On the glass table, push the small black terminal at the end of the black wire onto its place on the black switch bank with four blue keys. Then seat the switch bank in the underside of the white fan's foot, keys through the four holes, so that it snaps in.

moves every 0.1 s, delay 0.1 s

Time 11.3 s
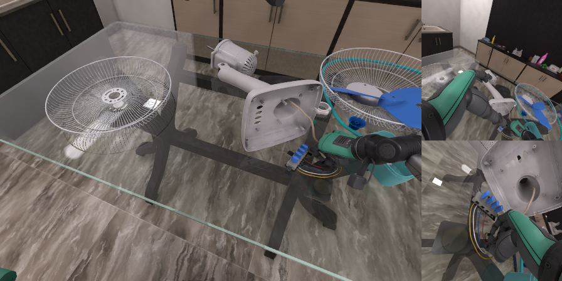C551 R581634336518597516434500575000t518537606i519553608m506544572r490540564l479539557e607578231 L510514319574559533537504407096t515512623i524395624m506394625r490460566l479461560e410524302

R500494500t500506497i501494497m500500497r500501498l500501498 L503506501500502502500t500490501
R500488500t501507496 L507512502501504504500t500492501i500506500m500505500
R500484500t501508496i502493496 L510518503501507507500i500502500m500505500
R500483500499500502500i502492495 L513523504501509509500t500499500m500501500
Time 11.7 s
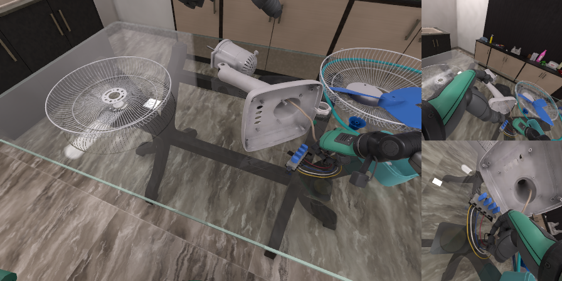C551 R581631336518597516434500575000t518537606i519553608m506544568r490541561l479540555e608577230 L512518320573562530533507406087t515503624i524403625m506400625r490460566l479461560e410525302

R501487500499502505500t501509496i501491495 L516528505501511510500t500494501i500503501m500502500l500500499
R502492500498503508500t502510495i499491494 L519532506501512511500t500499500i500501500m500502500l500501500
R503495499498503510500m500500499r500501499 L520533506501513512500t500501500i500499500e507509504
R503496500498503511500t502511494i501490493m500500497r500501498l500500498 L519533506502513513500e508506504
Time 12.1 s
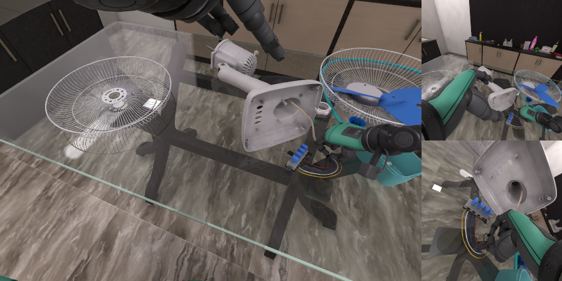C551 R581626336510599514437496577000t517537607i519552608m506544568r490541561l479540555e609576230 L519532322566573519515512402082t515500625i524405626m506403625r490460566l479461559e412530303

R503497499498503511500t502512493r500500497 L519533505502513512500i500499500e509506504
R503496500498503511500m500500497r499501497l500501498 L519533505501513512500l500499500
R503497500498504511500m500501498l500501498 L519534505501512512500
R503496500498504511500 L520533505502512512500
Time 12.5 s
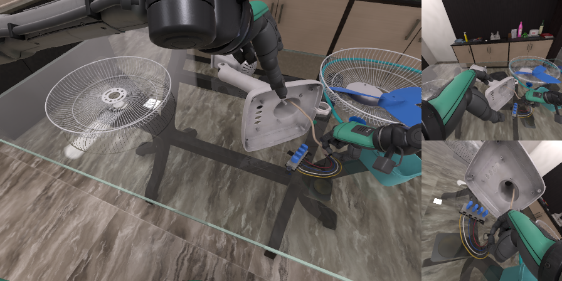C551 R582624336494599511442488581000t517537607i519552608m506544565r490542558l478541553e609576230 L527547324553584509493515401084t515502625i524403626m506403625r490460566l478461560e417533305

R503497499498503510500m500501498r500501498 L520533506502512512500
R503497499497503510500 L520534506501512512500
R502497499497503511500 L520533505501513512500e519503506
R503496500498504511500 L519533505502513512500e520501505
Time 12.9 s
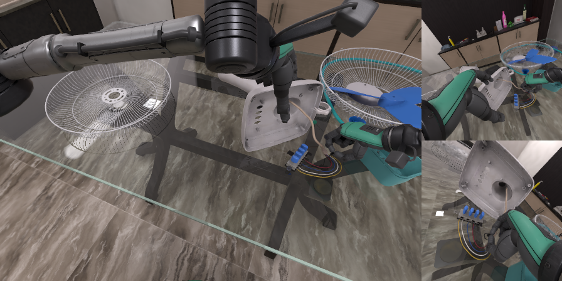C551 R583623336479597508449482584000t517537607i519552608m506545563r490543556l478541551e609577230 L536562326538593502471514405084t515502625i524403626m506403625r490460566l478461560e425536308

R503497499498503510500 L519533505502512512500e522503505
R502497499499503508500 L520533505501512512500e524504505
R501499499499502507500 L520534505501512512500e526505504
R502498500499502506500 L520533505502513511500e527503503
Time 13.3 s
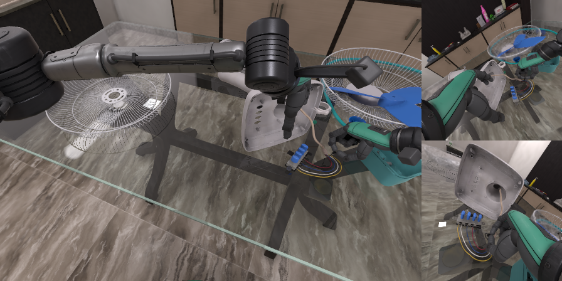C551 R583622335466594507456477587000t517537607i519552608m507545562r490543556l478541551e608578229 L544578328520598499452509413084t515502625i524403626m506403625r490460566l478461560e435537310

R501498500499502505500 L520534505502513511500
R501499500499501503500 L521536507502511511500
R501499500 L522541511501508508500
L522543514501505504500
